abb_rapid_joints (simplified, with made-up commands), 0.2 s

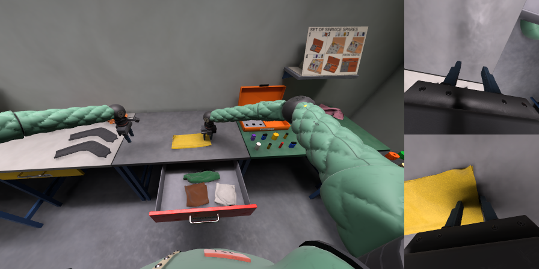R joints 80 25 -113 74 89 -60 48, 877 -114 813, 0 3 -100, 4 -100 -3, 41. L joints 88 55 -110 91 88 -67 -54, 812 415 932, 0 0 -100, -100 2 0, 47. Torso joints 817. Base. Head -5 44. Camera 147 -4 1579, 71 -6 -70, -9 -100 0
T_ROB_R: MoveAbsJ [80.1,25.4,-112.6,74.4,89.2,-60.0,48.2], v10, fine, tool0;
T_ROB_R: g_MoveTo 40.5;
T_ROB_L: MoveAbsJ [87.6,54.6,-110.3,91.3,87.6,-67.2,-53.5], v10, fine, tool0;
T_ROB_L: g_MoveTo 47.1;
Set_torso [816.6];
Set_base [0.0,0.0,0.0];
Set_head [-5.0,43.9];

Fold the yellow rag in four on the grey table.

T_ROB_R: MoveAbsJ [79.8,25.1,-112.6,74.1,89.1,-59.9,47.7], v20, fine, tool0;
T_ROB_R: g_MoveTo 36.0;
T_ROB_L: MoveAbsJ [87.6,54.6,-110.3,91.3,87.7,-67.3,-53.5], v10, fine, tool0;
Set_head [-5.1,44.0];
